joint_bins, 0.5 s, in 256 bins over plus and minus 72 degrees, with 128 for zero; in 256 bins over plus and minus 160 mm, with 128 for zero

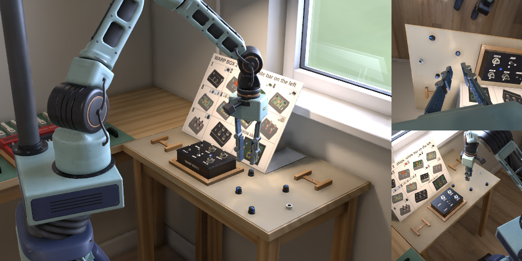R joints -41 41 -42 107 37 47 119, 503 73 917, 1 0 -100, -64 77 0, 28. Torso joints 383. Base. Camera -163 -1256 1650, 33 85 -41, 93 -36 0

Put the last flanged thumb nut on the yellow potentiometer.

170 135 150 106 112 132 27 53 129 128 128 128
